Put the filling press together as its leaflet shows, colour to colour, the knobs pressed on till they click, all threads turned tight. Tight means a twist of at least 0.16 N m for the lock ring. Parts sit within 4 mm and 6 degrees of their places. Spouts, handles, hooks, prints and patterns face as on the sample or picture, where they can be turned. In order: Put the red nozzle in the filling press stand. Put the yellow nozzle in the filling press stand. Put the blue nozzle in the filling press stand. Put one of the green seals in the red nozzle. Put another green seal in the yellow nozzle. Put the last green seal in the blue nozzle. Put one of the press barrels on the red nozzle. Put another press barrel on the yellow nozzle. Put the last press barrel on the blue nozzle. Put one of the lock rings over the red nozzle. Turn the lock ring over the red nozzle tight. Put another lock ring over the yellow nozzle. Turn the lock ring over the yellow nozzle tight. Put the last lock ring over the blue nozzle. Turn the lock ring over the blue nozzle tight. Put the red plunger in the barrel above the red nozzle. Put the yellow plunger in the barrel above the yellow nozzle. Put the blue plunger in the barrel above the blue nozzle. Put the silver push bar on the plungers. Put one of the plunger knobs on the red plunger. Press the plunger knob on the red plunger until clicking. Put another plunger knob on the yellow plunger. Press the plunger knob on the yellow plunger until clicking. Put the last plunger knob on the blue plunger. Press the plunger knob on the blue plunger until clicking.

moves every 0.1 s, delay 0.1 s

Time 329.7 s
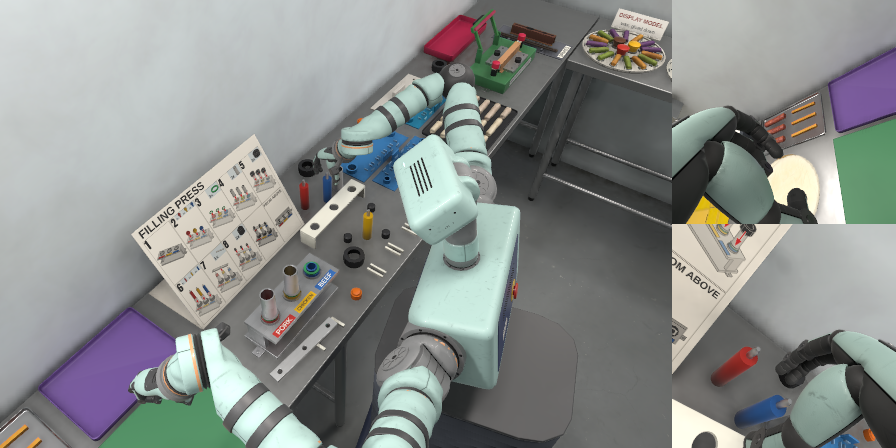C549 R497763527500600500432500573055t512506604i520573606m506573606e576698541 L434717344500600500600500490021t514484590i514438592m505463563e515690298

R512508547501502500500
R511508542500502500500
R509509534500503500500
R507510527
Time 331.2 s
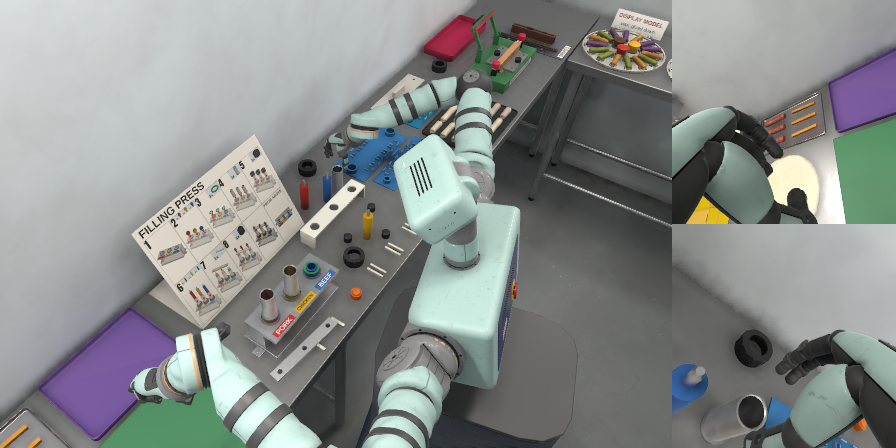C549 R502773553500600500436500577055t512506604i520573606m506573606e588703542 L434717345500600500600500490021t514484590i514438592m505463563e515690298

R501499499
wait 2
R501499500500504500500t501506500i500496500m500495500
R501500500500507500500
R502501499500511500500i500496500m500495500
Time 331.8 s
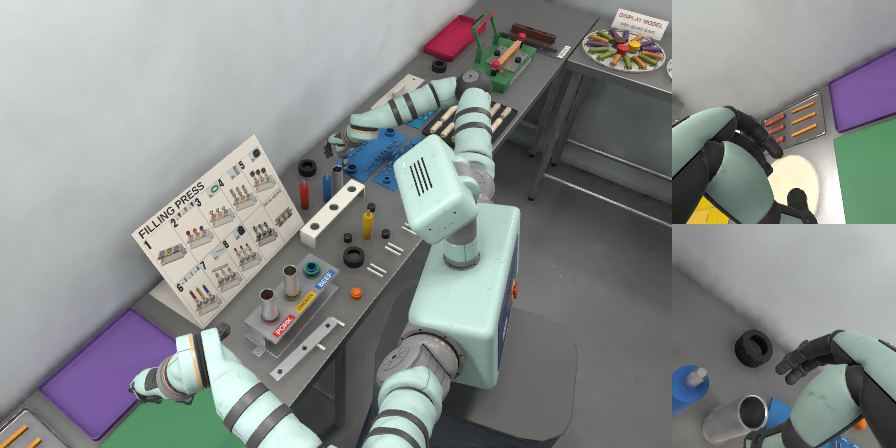C549 R502773553500600500438500578053t512507604i520572606m506572606e587703542 L434717344500600500600500490021t514484590i514438592m505463563e515690298

R502503499500513500500t500500499i500499500m500499500
R502506499500513500500t500504500i500498500m500497499
R502510500500512500500t500501500i500498500m500498500e484498501
R501516500500507500500t500503500m500498499
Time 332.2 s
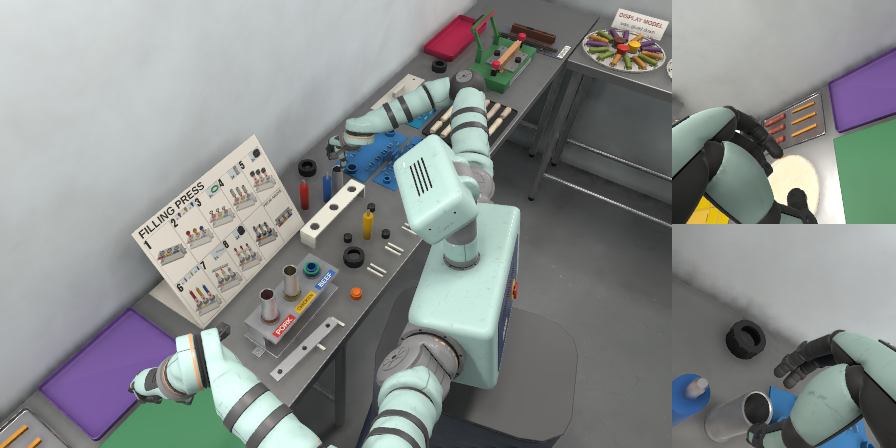C549 R503775552500600500453500588045t513511604i520569606m506568605e583703543 L434717344500600500600500490021t514484590i514438592m505463563e515690298

R501519499t500508499i500496499m500496499
R501518499t499500500i500499500m499500500
R501512500m500501501
R501505500t500496501
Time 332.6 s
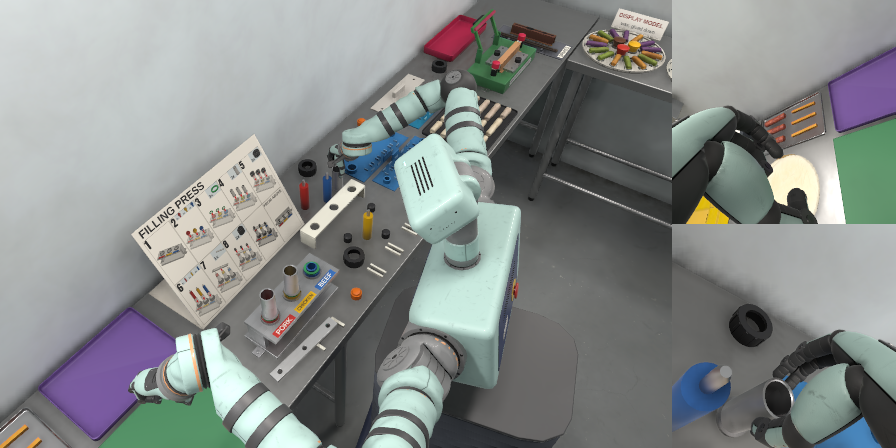C549 R503783552500600500458500591036t513517604i520565605m505564605e578704543 L434717344500600500600500490021t514484590i514438592m505463563e515690298

hold
hold
Rt500503500i500497500m500497500
Rt500506500i500495500m500494500
Ri500494500
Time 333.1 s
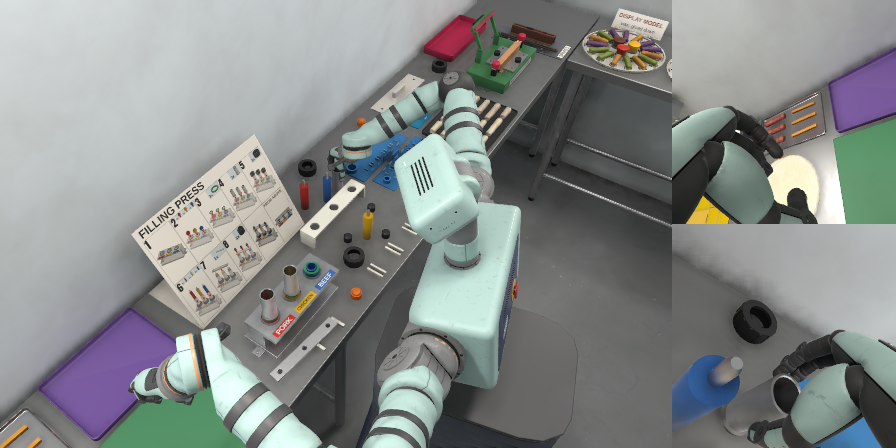C549 R503785552500600500458500591040t513513605i520566606m505566606e578705543 L434717344500600500600500490021t514484590i514438592m505463563e515689298

Rt500505500i500494500m500495500
Rt500503499i500498499m500498499
Rt500508498i500497499m500496498
Rt501513497i499495499m500494498
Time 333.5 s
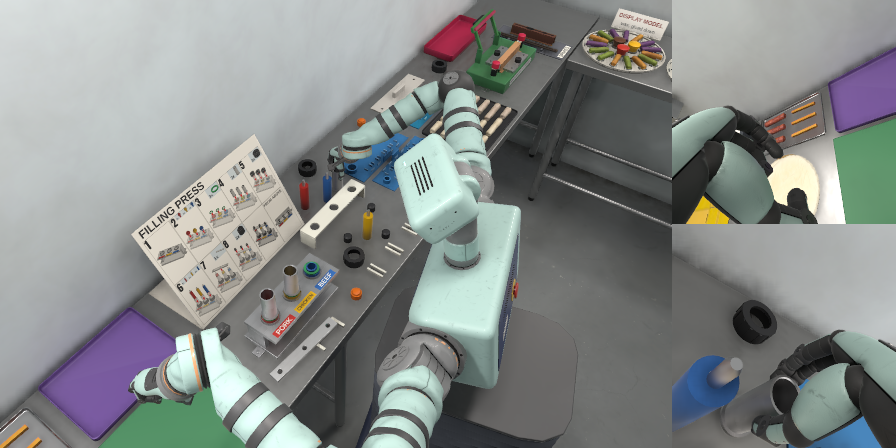C549 R503785552500600500458500591030t513518605i520560605m505560605e578705543 L434717345500600500600500490021t514484590i514438592m505463563e515690298

Rt501513497i499494499m500493498
Ri499494499
Rt501513497i500494499m500492498
Rt501508498i500496499m500495498
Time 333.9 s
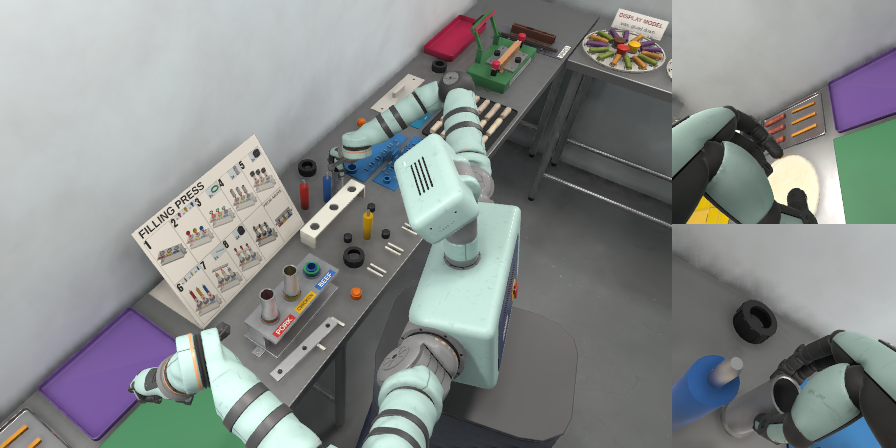C549 R503785552500600500458500591027t513520604i520559605m506560605e578705543 L434717345500600500600500490021t514484590i514438592m505463563e515689298

hold
hold
R503489499t500509498m499495499
R504477498
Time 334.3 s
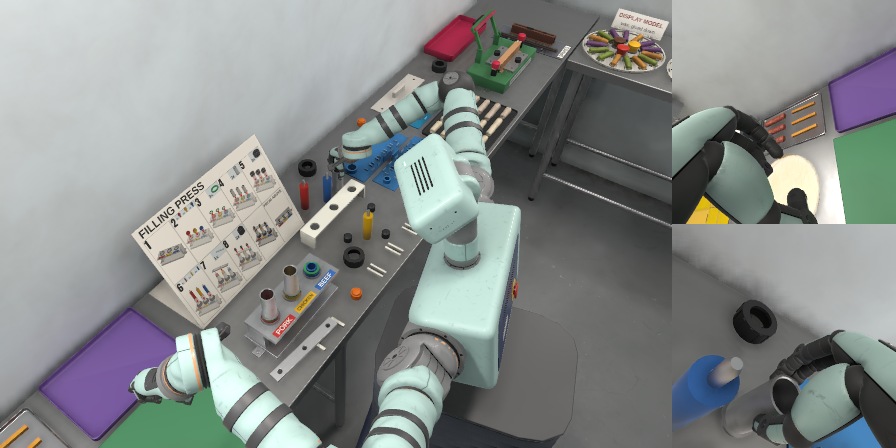C549 R503784552500600500458500591028t513519604i520559605m506559605e578705543 L434717345500600500600500490021t514484590i514438592m505463563e515689298

R505466496
R506457495
R504450496t501511498i499495499m500494498
R501449493t501513497
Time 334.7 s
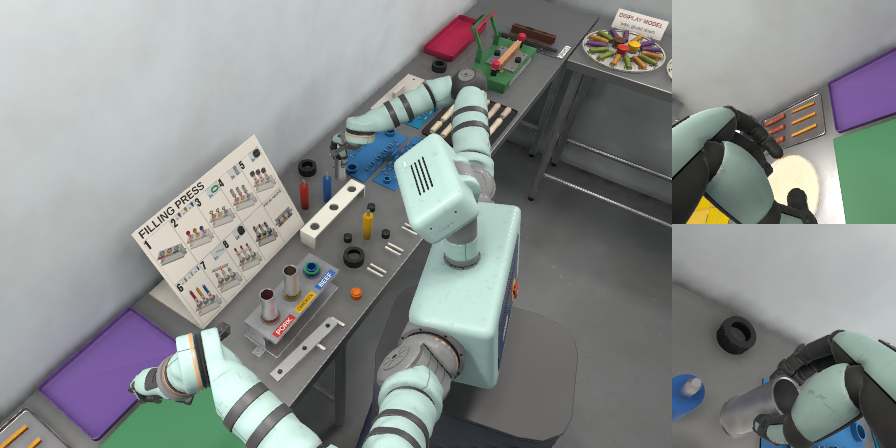C549 R505769551500600500458500591027t513519604i520559605m505559605e585702542 L434717344500600500600500490021t514484590i514438592m505463563e515689298

R497457478i499494499m500493498
R493469463
R491481453
R490491448e469485497
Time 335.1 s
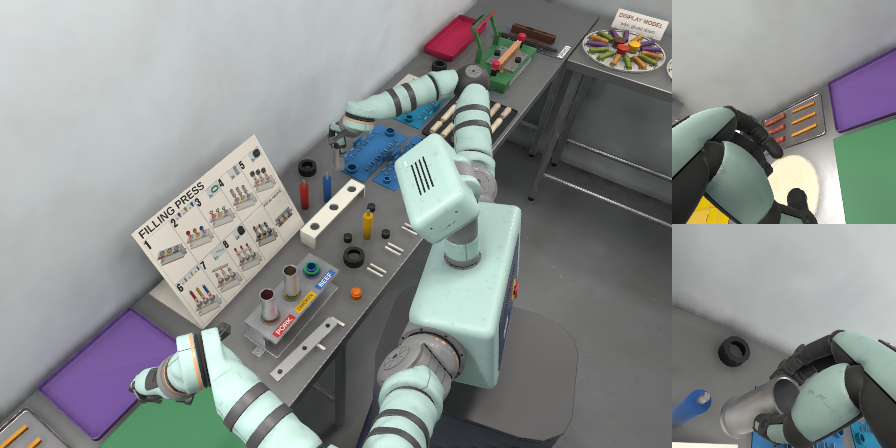C549 R503753540500600500458500591027t513520604i520559605m505559605e585699541 L434717345500600500600500490021t514484590i514438592m505463563e515690297

R491496447
R491497447
R491498447
R491498447
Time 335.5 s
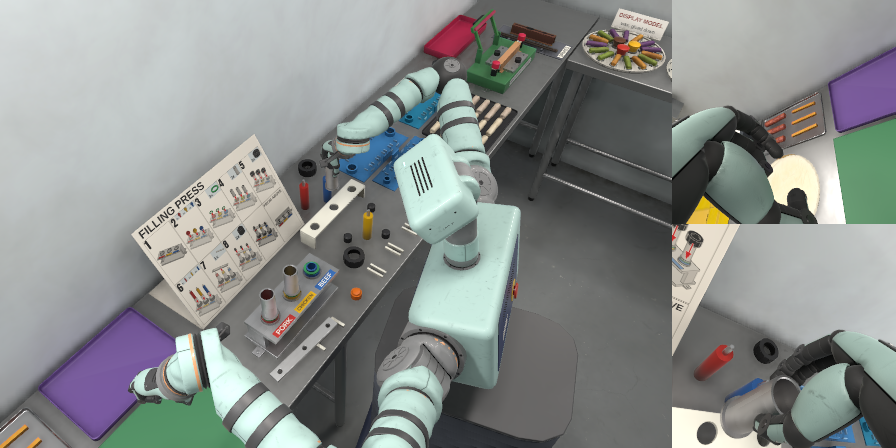C549 R499751516500600501458500591027t513520604i520559605m505559605e570693539 L434717344500600500600500490021t514484590i514438592m505463563e515690298

R491497447
R491497447
R491498447
R491498447
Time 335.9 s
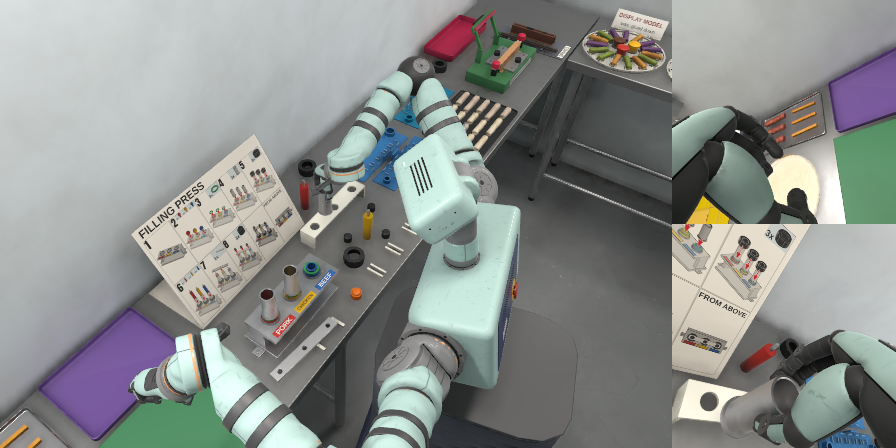C549 R494751493500600501458499591027t513520604i520559605m505559605e550687531 L434717344500600500600500490021t514484590i514438592m505463563e515690298

R492497448
R492497449
R492499452
R493500457
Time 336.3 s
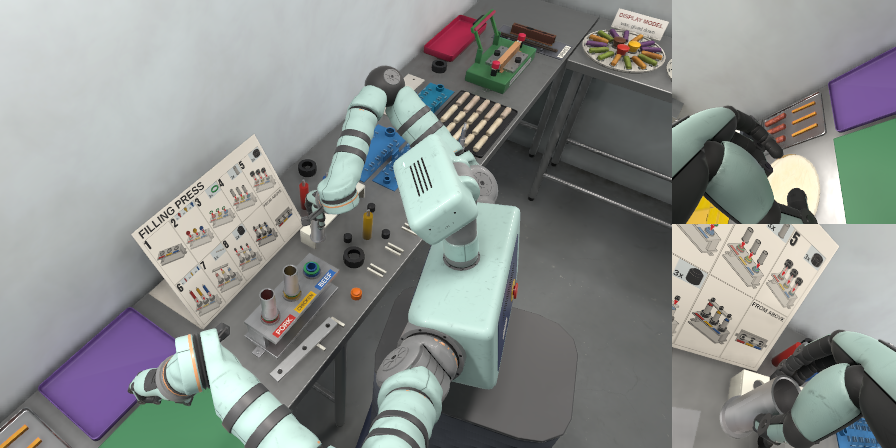C549 R490750470500600501458499591027t513520604i520559605m505559605e531684515 L434717344500600500600500490021t514484590i514438592m505463563e515690298

R494502465
R496504474
R499508485
R501510495
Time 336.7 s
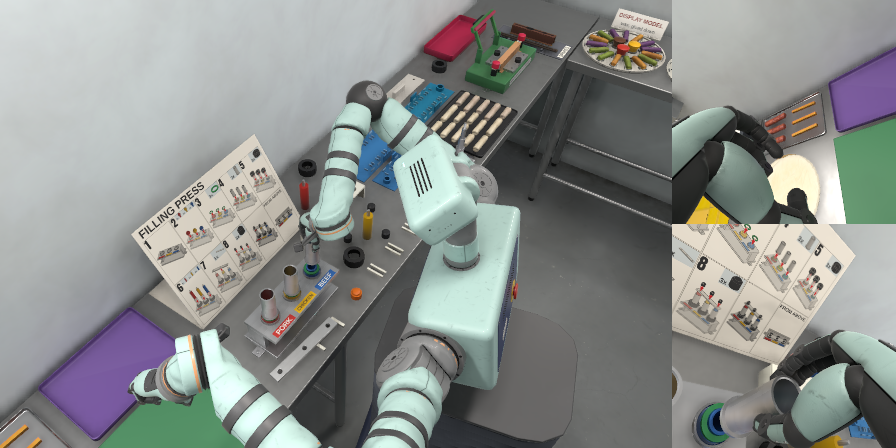C549 R488752456501600501458500591027t513520604i520559605m505559605e520684501 L434717344500600500600500490021t514484590i514438592m505463563e515690298

R501506500
hold
hold
hold
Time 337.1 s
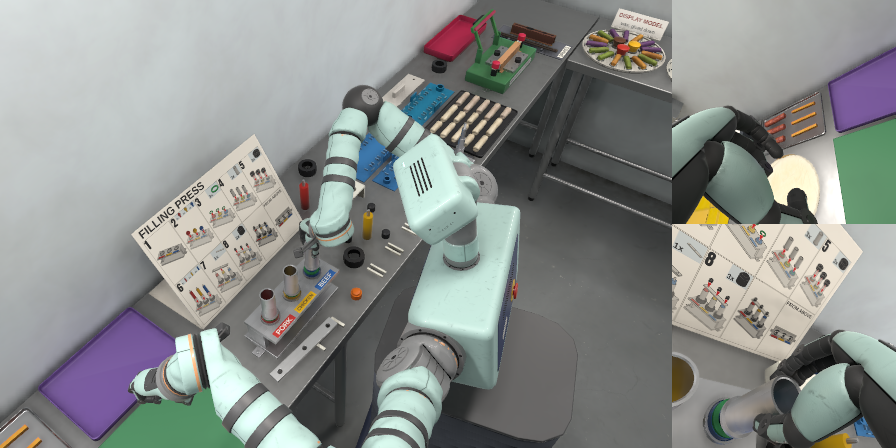C549 R487755455500600500458500591027t513520604i520559605m505559605e518686500 L434717344500600500600500490021t514484590i514438592m505463563e515690298

hold
R502498501500501500500
R502498502
hold
hold
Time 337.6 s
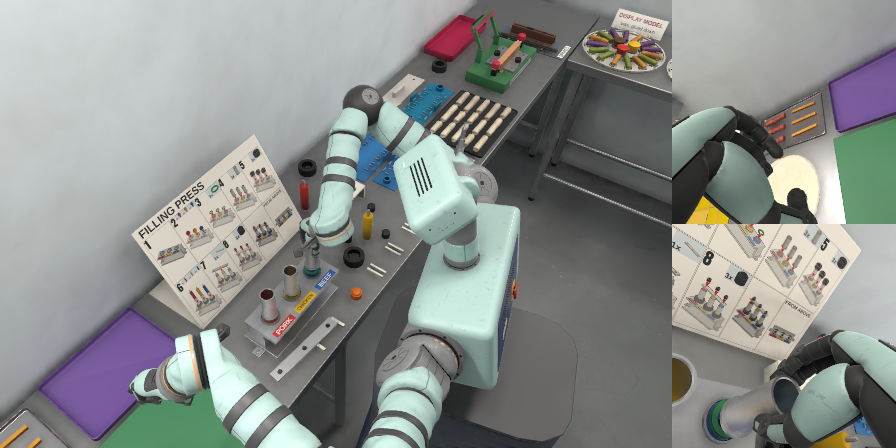C549 R488755455500600500459500591027t513520604i520559605m505559605e518686500 L434717344500600500600500490021t514484590i514438592m505463563e515690298

hold
R501502500501500501500
R501506500501500502500
R501506500
R501504500
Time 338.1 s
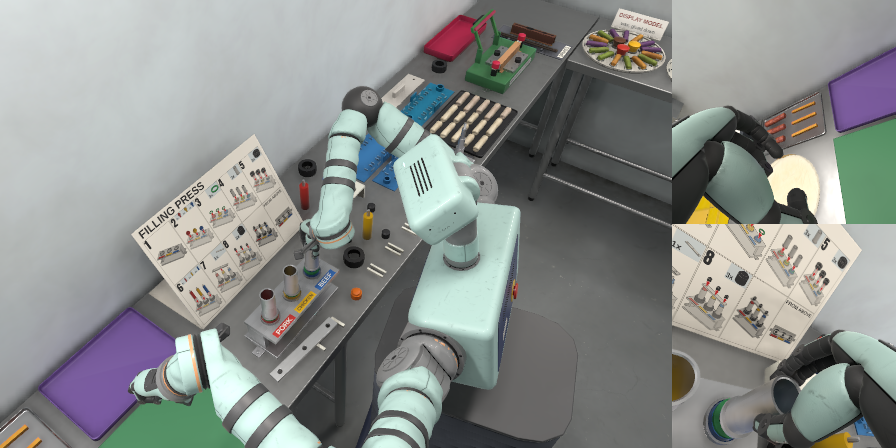C549 R488757455499600501459499591027t513520604i520559605m505559605e517687499 L434717344500600500600500490021t514484590i514438592m505463563e515690298

R501503500
R502502501
hold
hold
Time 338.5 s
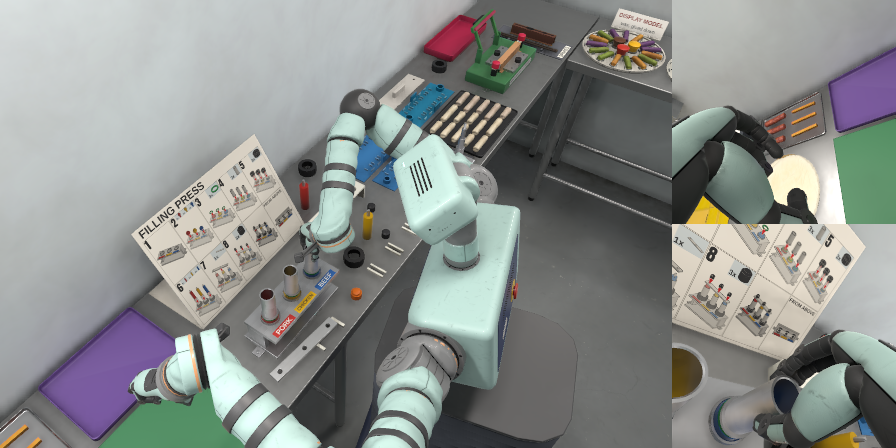C549 R487759455499600501459498591027t513520604i520559605m505559605e516688499 L434717344500600500600500490021t514484590i514438592m505463563e515690298

R501499500
R501499500501500500500
hold
hold
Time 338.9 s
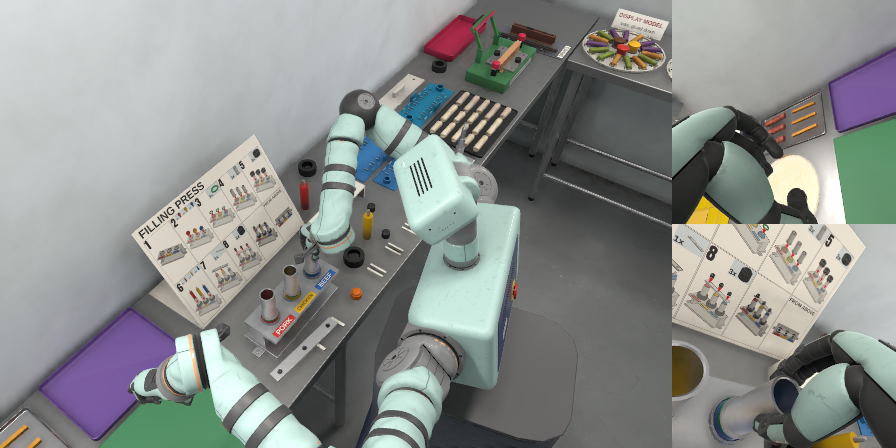C549 R487759455499600502459498591027t513520604i520559605m505559605e516688499 L434717344500600500600500490021t514484590i514438592m505463563e515690298

R501498501500502500500t500510498i500496499m500495498
R501498501500504500500t500503500i500499500m500498500
Rt500499500i500501500m500501500
R502497500t500499500i500501500m500501500
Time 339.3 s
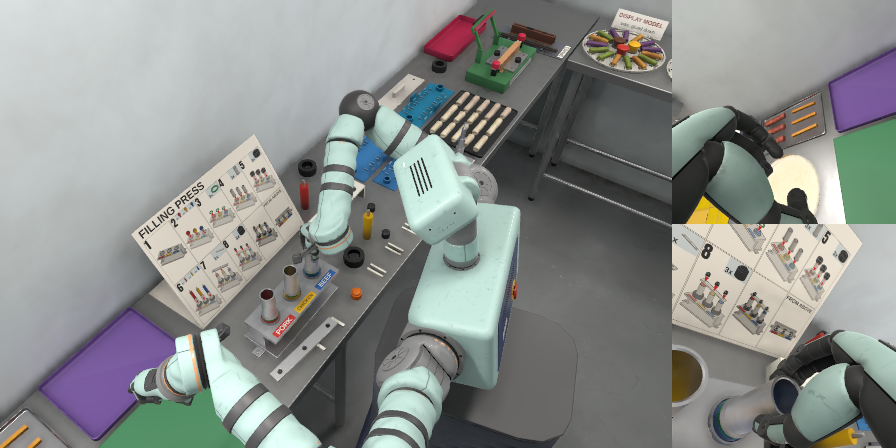C549 R487759455499600502462498593028t512519604i520559605m505560605e516688498 L434717344500600500600500490021t514484590i514438592m505463563e515690298

R502489500t500499500i500502500m500502500
R502480502t500498500i500503500m500502500
R504474510499501500500t500495500i500506500m500506500
R508474521t500489500i500511500m500511500
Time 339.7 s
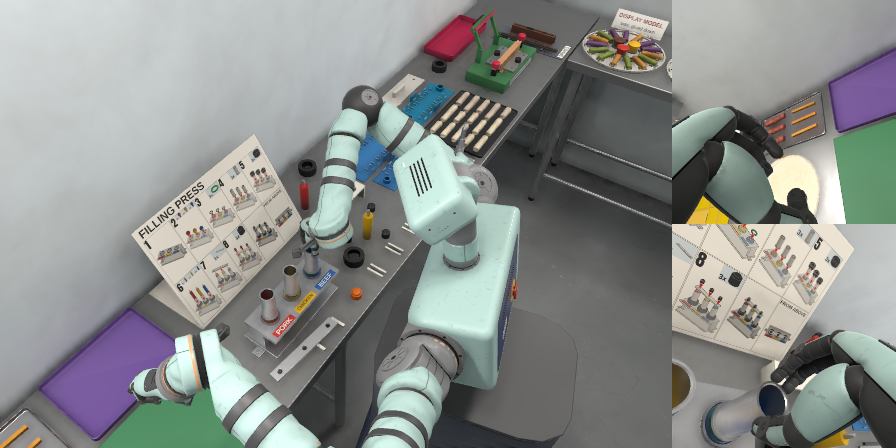C549 R488753456499600502462498593033t512517604i520562605m505562605e518685498 L434717344500600500600500490021t514484590i514438592m505463563e515690298

R511483535500501500500t500485500i500515500m500515500e525493532
R514494546500502500500t500482500i500517500m500517500
R515501550t500486500i500513500m500513500
R515503548500501499500
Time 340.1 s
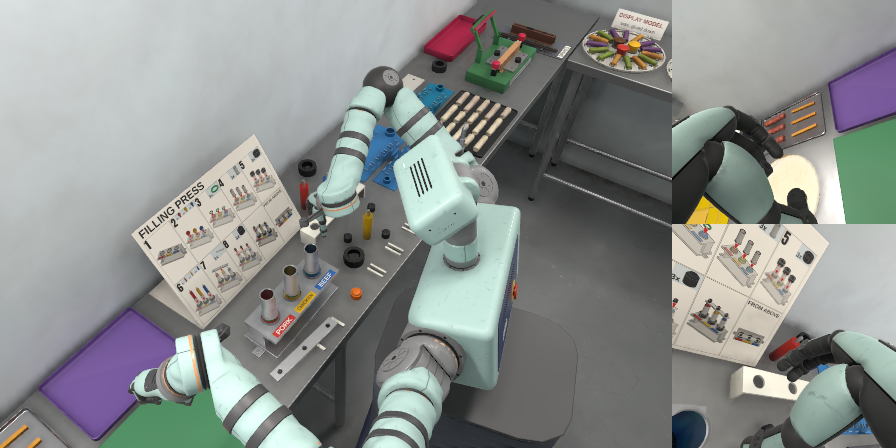C549 R492748472499600501465499593069t512499605i520580606m505580606e529682512 L434717344500600500600500490021t514484590i514438592m505463563e515690298

R515503544500502499500
R513503539
R511503533500501500500
R509502527500501500500
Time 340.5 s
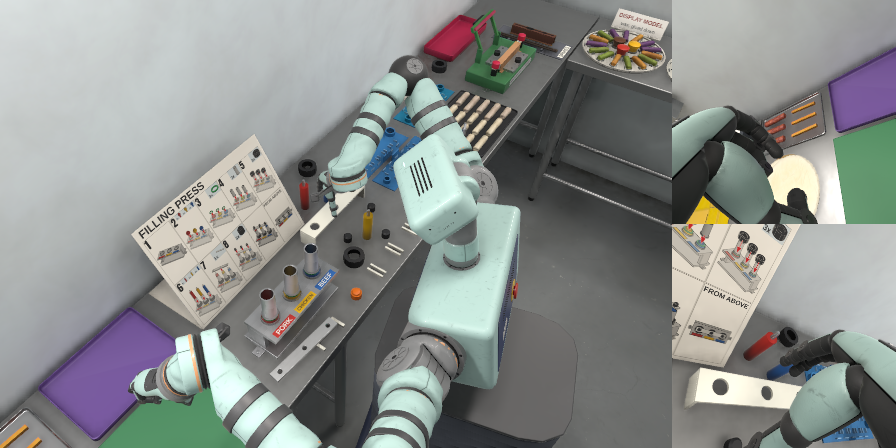C549 R498750491500600500466500594078t512494605i520585605m505585606e544684526 L434717344500600500600500490021t514484590i514438592m505463563e515690298

R507501520
R505500514
R503500507
hold
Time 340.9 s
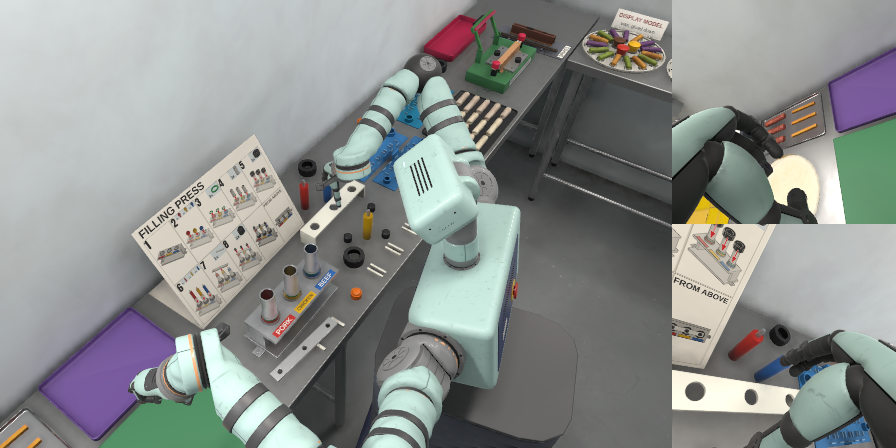C549 R500751499500600500467500594078t512494605i520585606m505585606e553686532 L434717344500600500600500490021t514484590i514438592m505463563e515690298

R501498500
R501498500
hold
B499495500
B497487500
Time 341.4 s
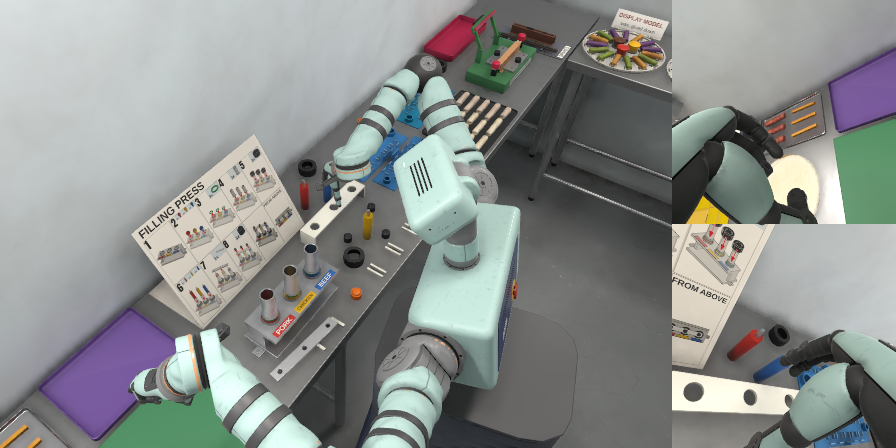C549 R500751499500600500467500594078t512494605i520585606m505585606e554686532 L434717344500600500600500490021t514484590i514438592m505463563e515690298

B494478500
B491469500
B489461499
B488454499
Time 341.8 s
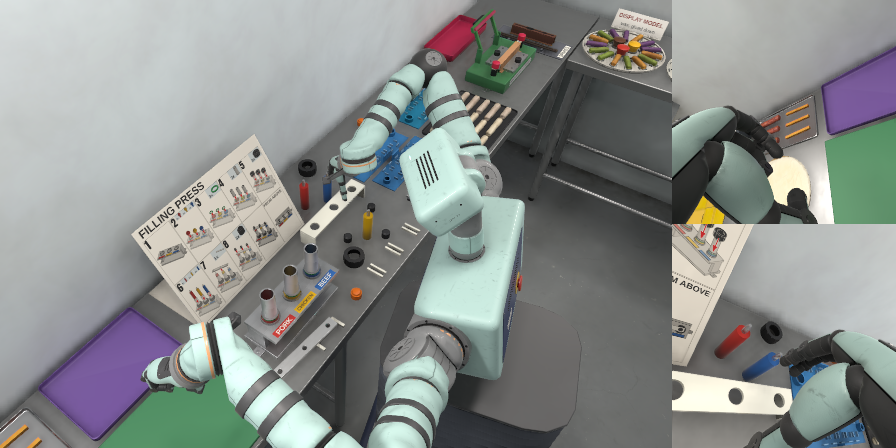C549 R505751506500600500467500594078t512494605i520585606m505585606e560686540 L439717351500600500600500490021t514484590i514438592m505463563e521689305

B486448499
B485442500
B484438500
B483436499
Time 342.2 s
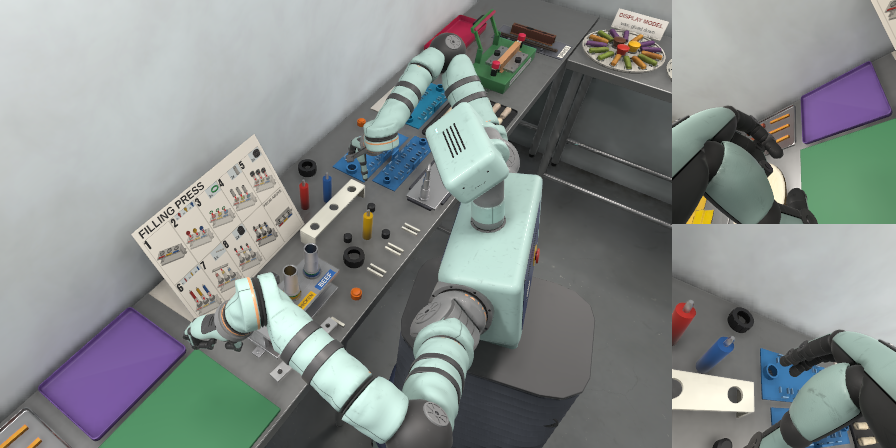C549 R519751525500600500467500594078t512494605i520585606m505585606e573686558 L453717371500600500600500490021t514484590i514438592m505463563e534690324

B482435499
B482434499
B482436499
B483438499
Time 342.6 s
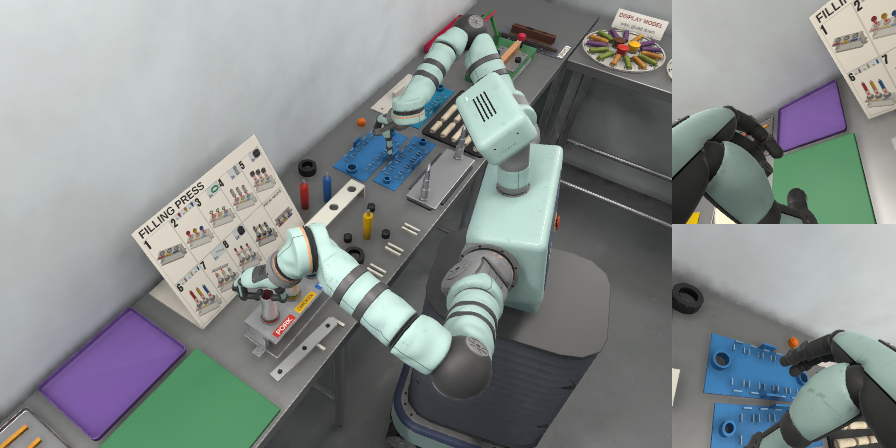C549 R537751550500600500467500594078t512494605i520585606m505585606e591686582 L471717396500600500599500490021t514484590i514438592m505463563e551690349

B485442499
B486447500
B488454500
B490461499
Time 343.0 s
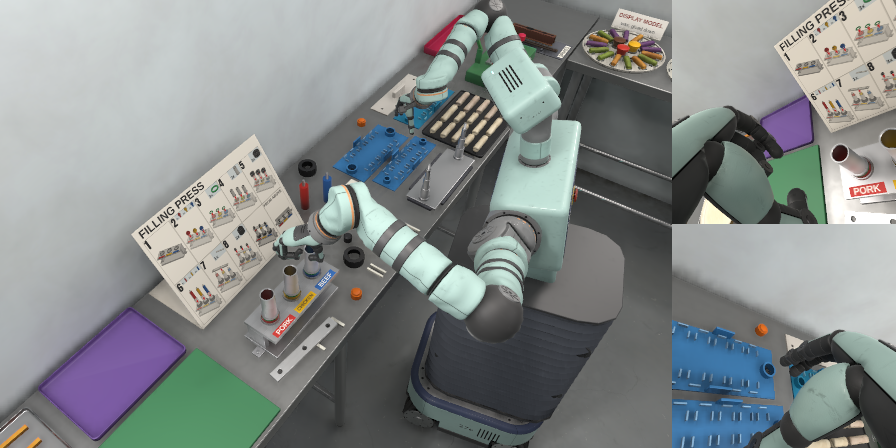C549 R553751572500600500467500595078t512494605i520585606m505585606e607686604 L486717418500600500599500490021t514484590i514438592m505463563e567690370

B491469499
B493477500
B496486500
hold
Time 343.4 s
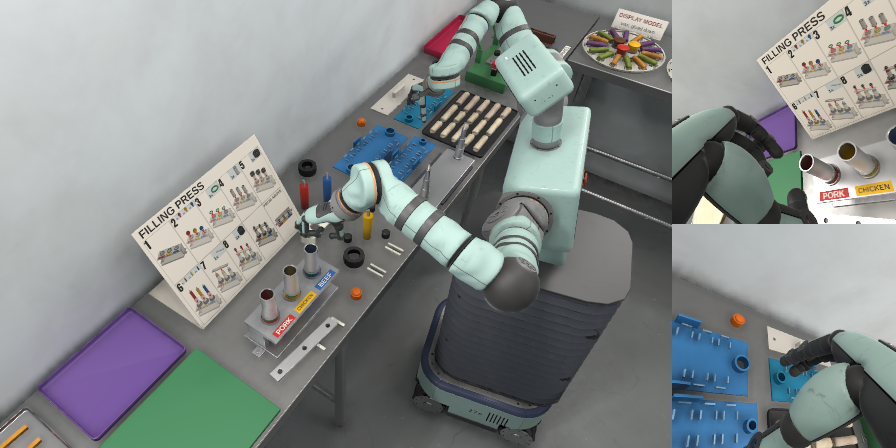C549 R562751585500600500468500595078t512494605i520585606m505585606e616686616 L495717431500600500599500489021t514484590i514438592m505463563e575690382

hold
hold
hold
hold
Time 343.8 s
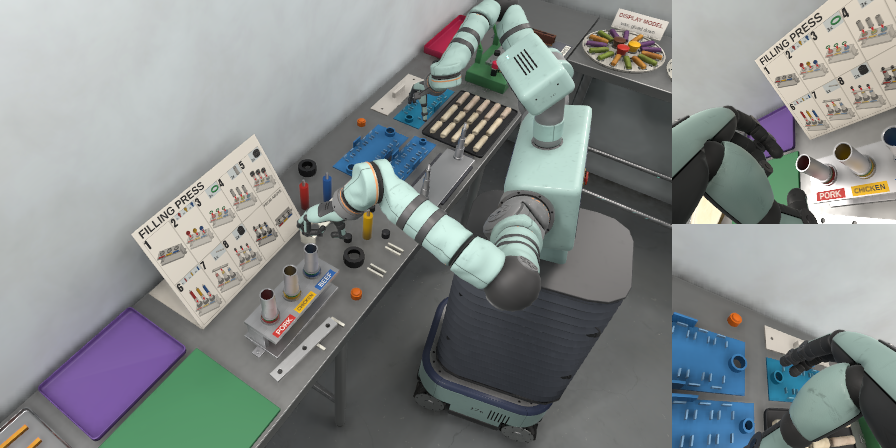C549 R562751585500600500468500595078t512494605i520585606m505585606e616686617 L495717431500600500599500489021t514484590i514438592m505463563e576690384

hold
hold
hold
hold
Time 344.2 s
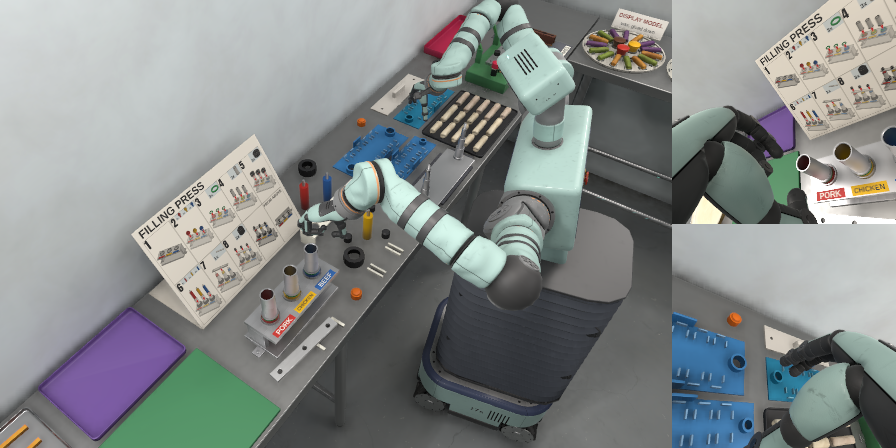C549 R563751585500600500468500595078t512494605i520585606m505585606e617686617 L496717431500600500599500489021t514484590i514438592m505463563e576690384

hold
R504501509
R507503520500501500500
R510506531
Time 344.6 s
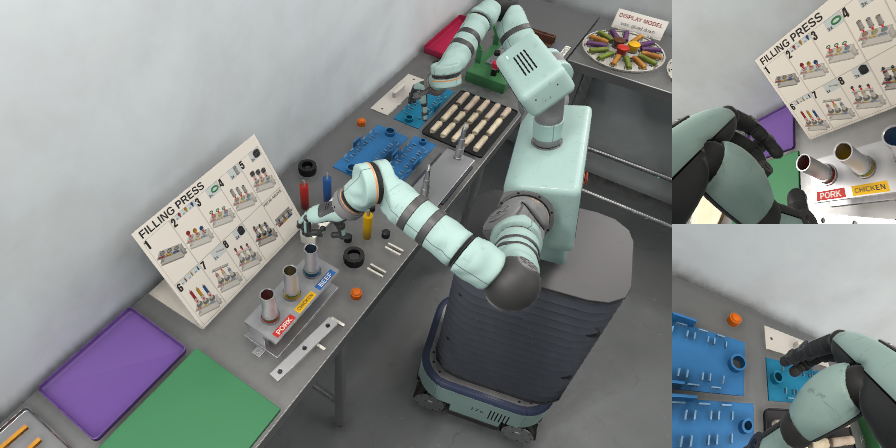C549 R563751586500600500468500595078t512494605i520585606m505585606e618687618 L495717431500600500599500489021t514484590i514438592m505463563e576690384

R513508539500501500500
R515510545501502500500
R515510548501502501500
R515511550501502501500
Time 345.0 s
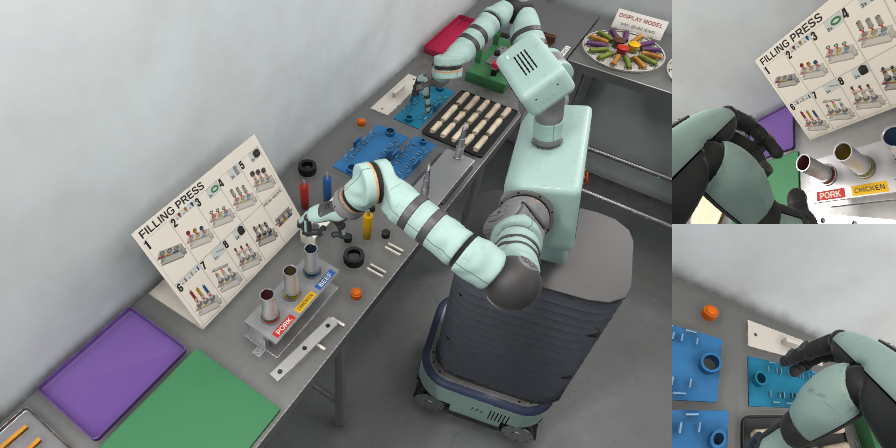C549 R568755602500600500470500595078t512494605i520585606m505585606e632692624 L496717431500600500599500489021t514484590i514438592m505463563e576690383

R515511550501502500500
R515510549
R515510549501502500500
R515511550
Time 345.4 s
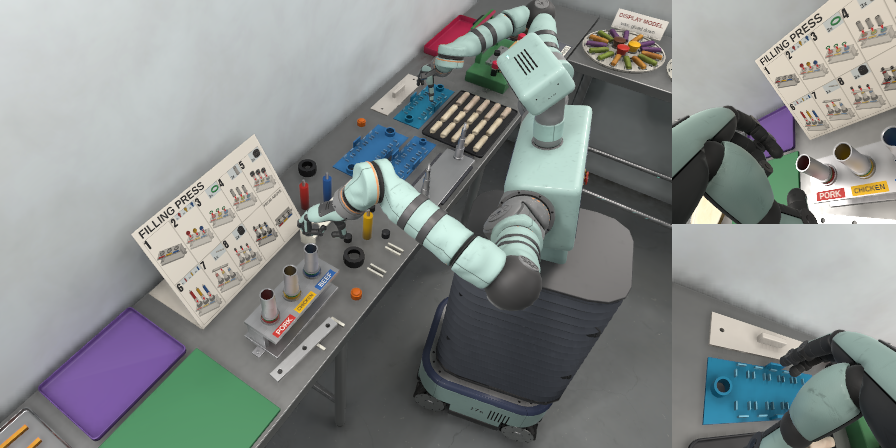C549 R574760624500600500472500596078t512494605i520585606m505585606e650700626 L496717431500600500599500489021t514484590i514438592m505463563e576690383

R515511550501502500500
R515510549501502501500
R515510549501502501500
R515510549
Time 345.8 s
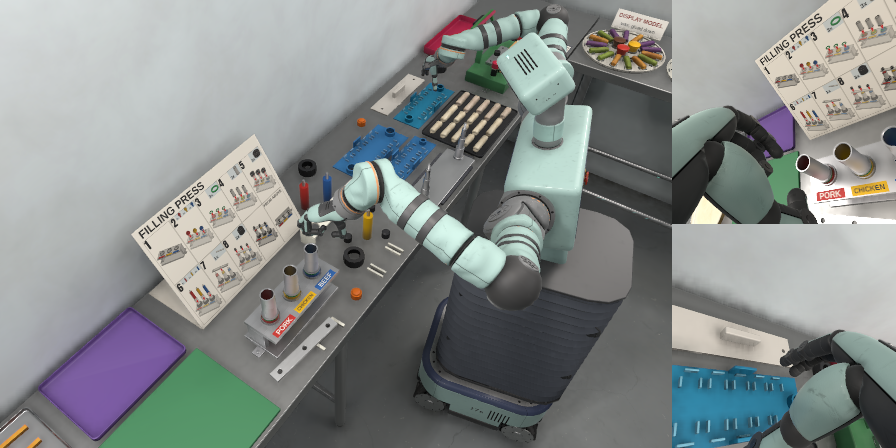C549 R580766646500600501475499597078t512494605i520585606m505585606e659703625 L496717431500600500599500489021t514484590i514438592m505463563e576690383

R514510549501502500500
R514510549
R514510549500502501500
R514510549501502501500
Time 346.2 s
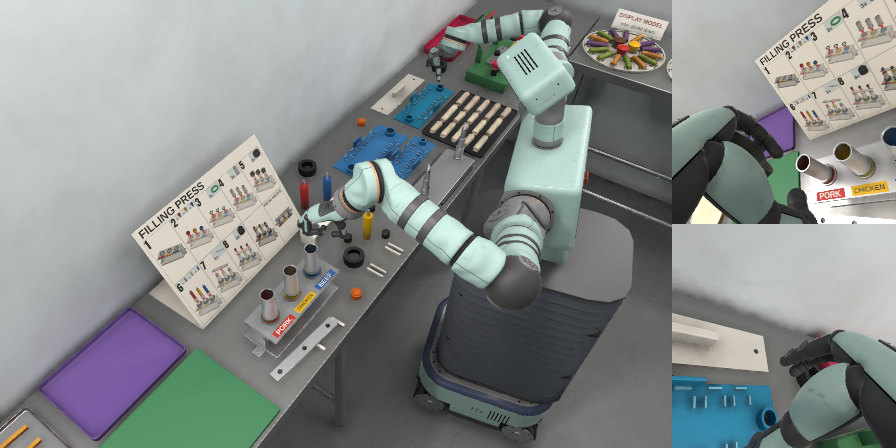C549 R587771668500600501477499597078t512494605i520585606m505585606e661704625 L496717431500600500599500489021t514484590i514438592m505463563e576690383

R513510549501502500500
R514510549501502500500
R513510548501502501500
R512509544501502501500e471506507
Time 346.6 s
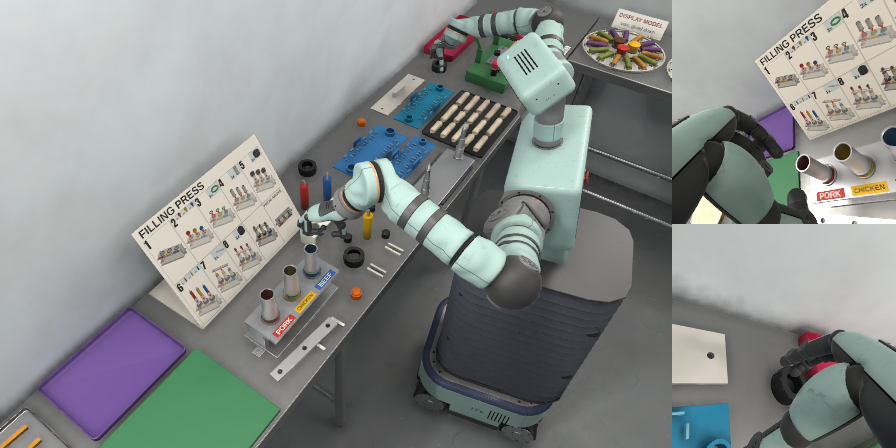C549 R593776690500600501480499598078t512494605i520585606m505585606e655705627 L496717431500600500599500489021t514484590i514438592m505463563e576690384

R510508539
R508506533501501500500
R507505527501501500500
R504503520
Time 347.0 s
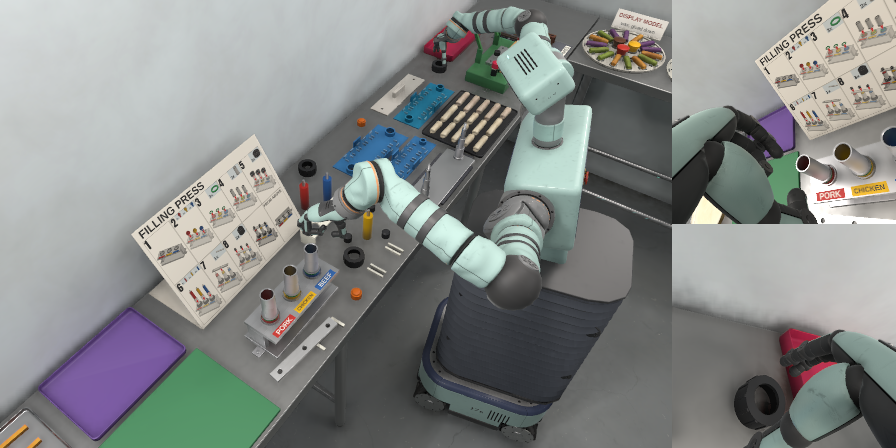C549 R598781708500600501482499598078t512494605i520585606m505585606e644709630 L496717431500600500599500489021t514484590i514438592m505463563e576690383

R502502514501501501500
R502501507
hold
hold
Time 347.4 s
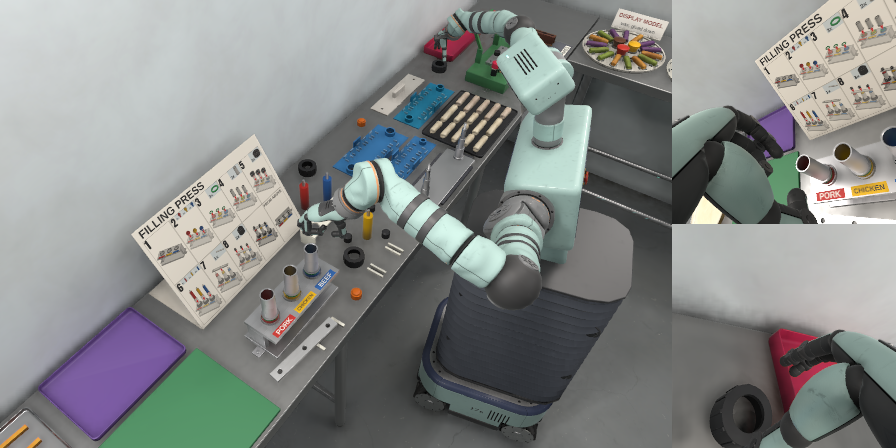C549 R600783715500600502483498599078t512494605i520585606m505585606e639714631 L496717431500600500599500489021t514484590i514438592m505463563e576690383

hold
hold
R500498499
R500498497
R500497497
